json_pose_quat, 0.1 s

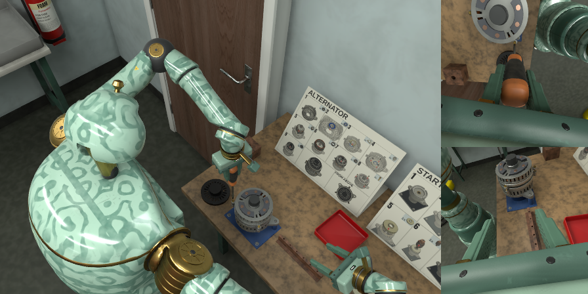R 395 -377 223, -2 88 -48, 100 2 -1, 60. L 359 -30 288, 2 3 -100, -99 17 -1, 29. Base. Camera -71 -521 1283, 38 47 -80, 76 -65 -3
{"right": {"position": [0.395, -0.377, 0.223], "rotation": [0.366, -0.604, -0.611, -0.357], "gripper": 0.060}, "left": {"position": [0.359, -0.030, 0.288], "rotation": [0.015, -0.644, 0.765, 0.005], "gripper": 0.029}, "base": [0.000, 0.000, 0.000]}

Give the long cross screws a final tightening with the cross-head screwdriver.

{"right": {"position": [0.395, -0.376, 0.223]}, "left": {"position": [0.358, -0.031, 0.282], "rotation": [0.015, -0.677, 0.736, 0.006], "gripper": 0.000}}
